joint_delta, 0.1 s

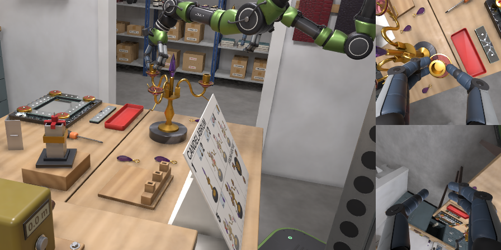R joints -19 -2 115 -38 -63 -125, 565 -139 315, 41 2 -91, -80 49 -35, 38, tips 0 -28 146, 12 27 146, -12 27 146. L joints 2 34 61 -15 -65 169, 692 323 253, -19 35 -92, 98 -4 -22, 30, tips 0 24 145, 12 -23 147, -12 -23 146. Torso joints 833. Base. Camera -289 1292 602, 58 -72 -39, -75 -65 9

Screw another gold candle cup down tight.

R500500501500500500499t500501500i500500500m500500500 L502493512512500476492t500496500i500505500m500504500 B500500500
